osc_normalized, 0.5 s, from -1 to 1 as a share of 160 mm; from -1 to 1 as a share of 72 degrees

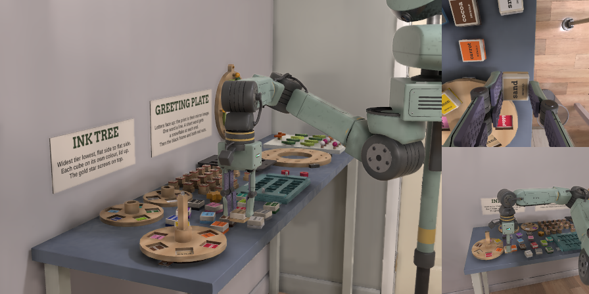R 571 148 82, 0 0 -100, -95 30 0, 33. Camera 445 1316 450, 14 -97 -19, -99 -14 0

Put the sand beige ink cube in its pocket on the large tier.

[0.228, 0.624, 0.124, 0.003, -0.002, 0.259, 0.71]
